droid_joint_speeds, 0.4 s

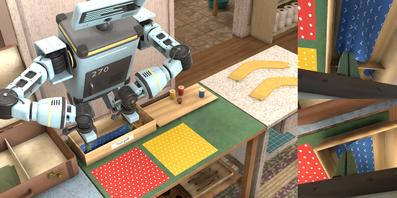R joints 117 63 -110 127 -95 78 -25, 365 -282 852, -11 0 -99, -99 3 11, 1. L joints 114 1 -104 96 94 -76 1, 372 -65 852, -11 2 -99, -99 5 11, 2. Torso joints 417. Base. Camera 1588 -725 2047, -68 43 -60, 57 82 -5

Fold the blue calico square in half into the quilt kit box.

[-0.13, -0.05, -0.05, -0.07, -0.22, -0.14, 0.03, 0.88, -0.08, -0.02, -0.09, -0.05, -0.18, 0.09, 0.01, 0.88, 0.000, 0.000, 0.000, 0.000]
